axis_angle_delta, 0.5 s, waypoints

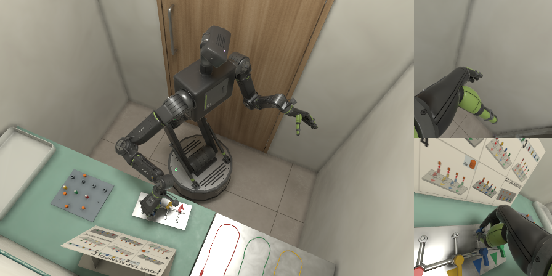R 293 -589 60, 1 0 -100, -2 -100 0, 1, tips 15 36 124, 16 59 125, 6 45 62, -10 42 56, -22 41 51. L 522 278 183, 82 -29 -49, -29 -95 9, 96, tips 15 12 123, 21 -106 124, 4 -106 125, -13 -107 122, -28 -104 102. Base. Camera 757 -723 1542, -35 36 -86, 68 73 3

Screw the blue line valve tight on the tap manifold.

right position: 0.0 -0.2 0.0; rotation: -0.01 0.02 -1.00 20.0; gripper: 0.0; thumb: 0.3 1.7 -0.6; index: 0.3 -1.4 -0.5; middle: 0.0 0.0 0.0; ring: 0.0 0.0 0.0; little: 0.0 0.0 0.0
left position: 0.1 0.0 0.0; rotation: -0.15 -0.87 -0.47 0.1
base: 0.0 0.0 0.0
